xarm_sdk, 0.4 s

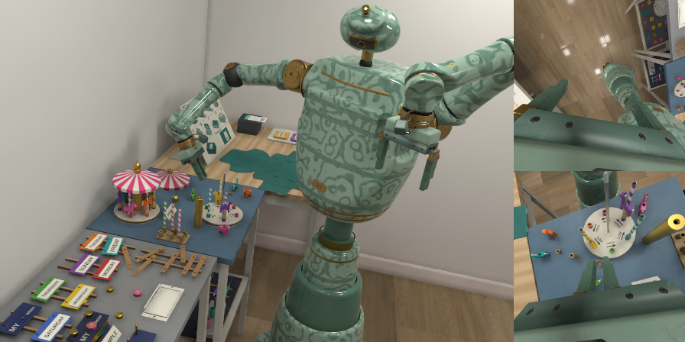R 250 -468 130, -28 43 -86, 84 54 0, 14. L 300 350 502, 0 0 -100, 0 -100 0, 110. Base. Camera 1250 880 948, -62 -66 -42, -76 65 11
right.set_servo_cartesian([249.5, -467.8, 130.4, -179.7, -30.8, 122.5])
right.set_gripper_position(105)
left.set_servo_cartesian([299.7, 350.2, 502.3, -179.9, 0.0, 0.0])
left.set_gripper_position(850)
base.move(0.0, 0.0, 0.0)

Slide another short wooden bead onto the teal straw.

right.set_servo_cartesian([284.9, -404.6, 160.0, -180.0, -31.1, 106.7])
right.set_gripper_position(77)
left.set_servo_cartesian([299.8, 350.3, 502.3, -180.0, 0.0, 0.0])
base.move(0.1, 0.1, 0.0)
